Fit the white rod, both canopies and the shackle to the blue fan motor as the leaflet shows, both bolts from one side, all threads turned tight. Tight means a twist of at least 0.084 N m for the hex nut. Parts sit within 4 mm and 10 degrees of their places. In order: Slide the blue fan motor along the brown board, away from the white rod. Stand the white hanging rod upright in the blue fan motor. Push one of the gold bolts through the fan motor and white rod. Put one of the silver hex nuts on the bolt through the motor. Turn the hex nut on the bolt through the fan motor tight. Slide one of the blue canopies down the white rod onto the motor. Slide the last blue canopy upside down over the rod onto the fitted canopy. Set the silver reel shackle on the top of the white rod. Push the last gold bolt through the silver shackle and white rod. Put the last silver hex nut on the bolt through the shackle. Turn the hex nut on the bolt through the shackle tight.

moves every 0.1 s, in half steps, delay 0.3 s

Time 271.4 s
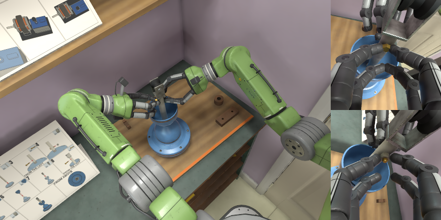C555 R481657374410539481459437566012t518486647i518514647m482515646r482485646e580656326 L470657364579553529551468420007t517511646i518489646m482494645r482503645e473630290

Rm500495500r500505500
Rm500495500r500506500
hold
Rt500507497i500490496m500490495r500509495
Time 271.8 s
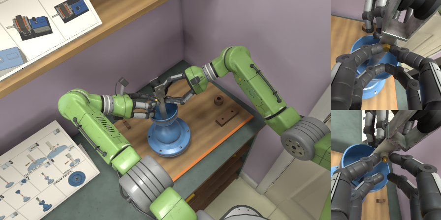C555 R481657374410539481459437566012t519485647i518514647m482509647r482489647e580656326 L470657364579553529551468420007t517511646i518489646m482494645r482503645e473630290

Rt500518492i500474487m500474484r500525485
Rt500528484i500462475m500462470r500537472
Rt500529483i500461474m500461469r500538471
Rr500538471
